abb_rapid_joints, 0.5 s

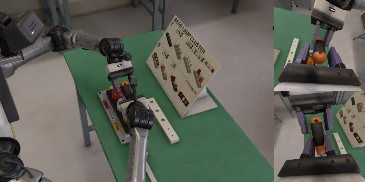R joints 61 38 -51 111 -83 51 -31, 519 -45 1068, 16 91 -38, 98 -12 15, 29. L joints 80 33 -68 101 -71 57 -28, 520 -3 1085, -1 -82 -57, -100 1 0, 54. Torso joints 276. Base. Camera 171 -854 1979, 30 65 -70, 91 -41 1
T_ROB_R: MoveAbsJ [60.9,38.3,-50.9,110.6,-83.2,51.3,-31.1], vmax, fine, tool0;
T_ROB_R: g_MoveTo 29.5;
T_ROB_L: MoveAbsJ [80.1,32.7,-68.3,101.4,-71.4,57.3,-27.9], vmax, fine, tool0;
T_ROB_L: g_MoveTo 54.3;
Set_torso [276.5];
Set_base [0.0,0.0,0.0];

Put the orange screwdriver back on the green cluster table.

T_ROB_R: MoveAbsJ [60.9,38.7,-51.0,107.5,-81.4,53.6,-34.5], vmax, fine, tool0;
T_ROB_R: g_MoveTo 12.4;
T_ROB_L: MoveAbsJ [82.1,43.1,-63.7,104.7,-66.7,62.3,-27.4], vmax, fine, tool0;
T_ROB_L: g_MoveTo 59.3;
Set_base [0.0,0.2,0.0];
